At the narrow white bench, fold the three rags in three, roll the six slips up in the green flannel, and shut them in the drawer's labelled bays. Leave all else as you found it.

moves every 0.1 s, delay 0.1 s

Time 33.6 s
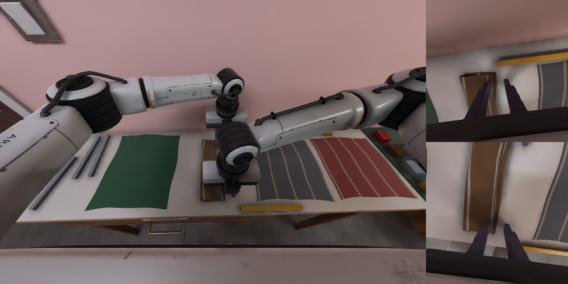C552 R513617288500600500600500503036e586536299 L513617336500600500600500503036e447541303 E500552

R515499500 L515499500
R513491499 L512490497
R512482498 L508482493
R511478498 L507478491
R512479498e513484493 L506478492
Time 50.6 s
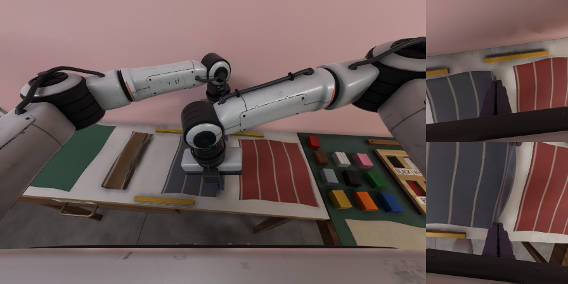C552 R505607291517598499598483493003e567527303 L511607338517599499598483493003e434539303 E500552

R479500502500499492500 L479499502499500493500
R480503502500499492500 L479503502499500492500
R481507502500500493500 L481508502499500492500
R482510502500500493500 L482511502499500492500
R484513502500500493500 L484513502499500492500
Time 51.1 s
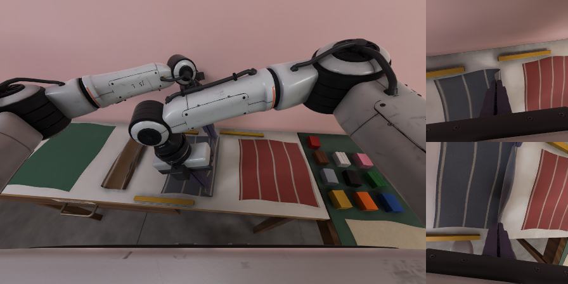C552 R494607292532595498595468494003e546528302 L500607339531595498595469493003e416543300 E500552

R487514501500500493500 L487513502500500493500
R493509501 L494509501500500496500
hold
R501500500
R501500500500500500500
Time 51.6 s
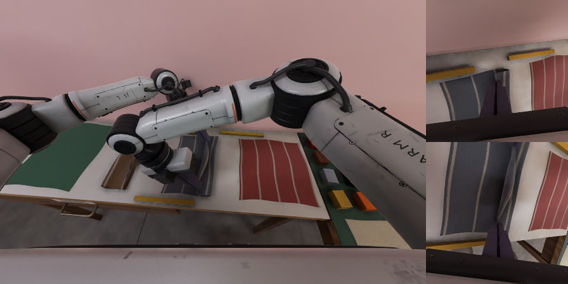C552 R489612292540592498591460494003e534532299 L495612340540591497591459494003e408549296 E500552

R499500500 L499500500
hold
R500500499500500500535 L500500500500500500535
hold
hold
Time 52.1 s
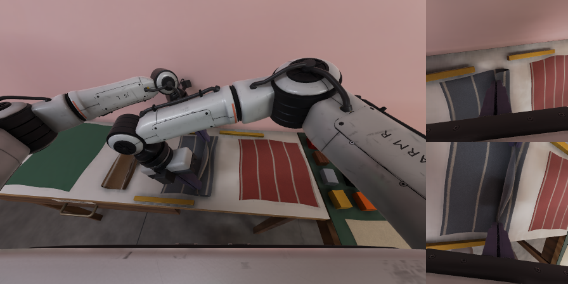C552 R489612292540591498591460494003e534532299 L495612340540591497591460494003e408548296 E500552

hold
hold
hold
hold
hold
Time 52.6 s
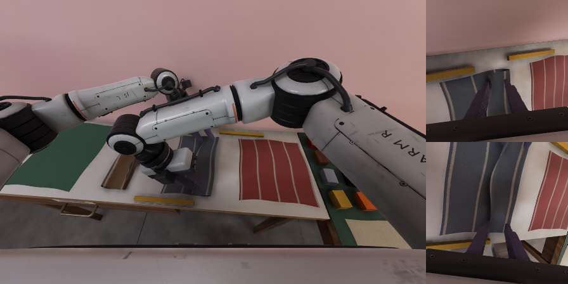C552 R489612292540591498591460494038e534532299 L495612340540591497591460494038e408548296 E500552

hold
R498503501500500507503 L498503500501500508500
R497506501501500515500 L497506500501500515503
R497507501501500519500 L498506500501500518500
R496506501501500519500 L496506500501500519500
R495505500501500518500e537502506 L494505501501500518500
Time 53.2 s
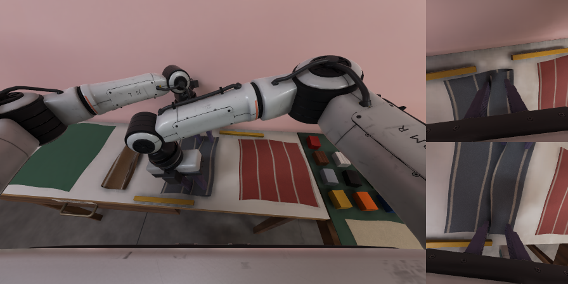C552 R487615293519598499598481493041e549533303 L493614340520598499598480493041e419543300 E500552

R495504500501500516500 L494504501501500517500
R491503501501500510500 L491502501501500511500
R487502501 L487501501
R484500502 L484501502
R485500502 L485501502
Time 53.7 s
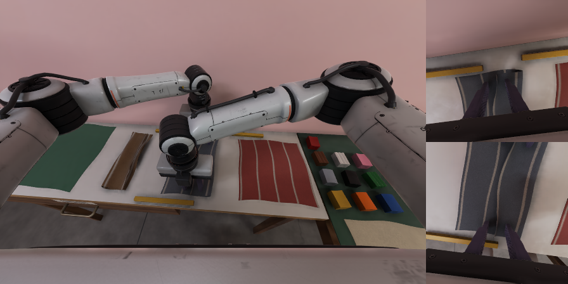C552 R482617293500600500600500493041e554535303 L488617341500600500600500493041e424541302 E500552

R486500502 L486500501
R486500501 L486500501
R485500502 L485500502
R484500502 L485500502
R483499501 L483499501
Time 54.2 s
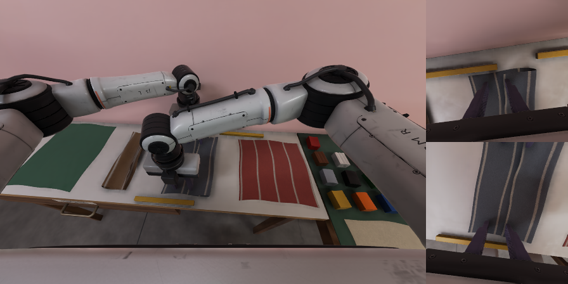C552 R474617294500600500600500493041e546537302 L480617342500600500600500493041e417541300 E500552

R481498501 L481498502
R480497501 L480497502
R481497501 L481497502
R488499501e490497497 L488498501
hold
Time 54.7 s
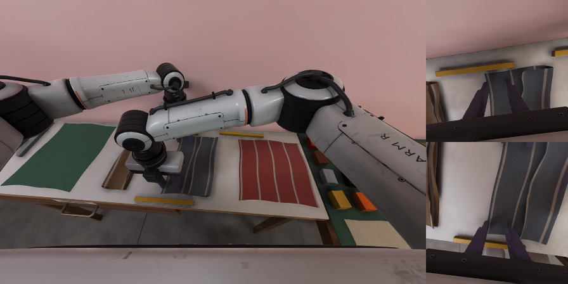C552 R465616295501600500600499493041e538537300 L471616343500600500600500493041e411540298 E500552

hold
L501500500
R500500500 L500501500
R500502500 L499503500
R500504500 L500505499
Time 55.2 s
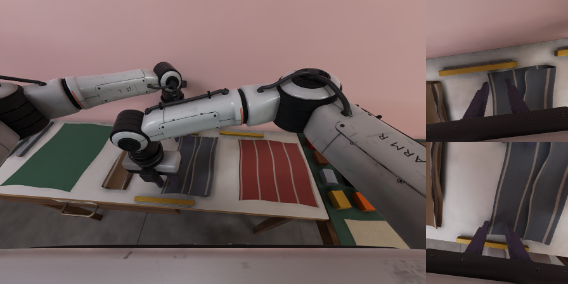C552 R464616295500600500600500493041e537536300 L470616343500600500600500493041e410540298 E500552

R499506499 L500506499
R499506499 L500505500
L500503500
R500502500500500500497
hold
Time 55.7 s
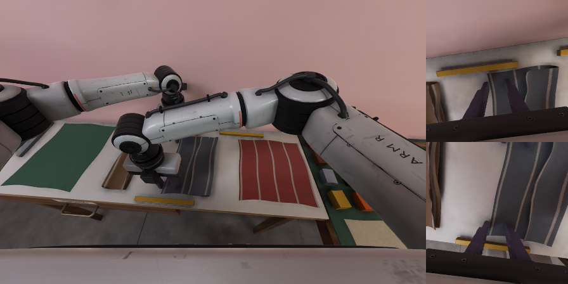C552 R463618295500600501600500493041e537537300 L470618343500600500600500493041e410541298 E500552

hold
R500502500500500500496
hold
R500502500500500500503 L500502500
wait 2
R500502500500500500496 L500502500500500500496
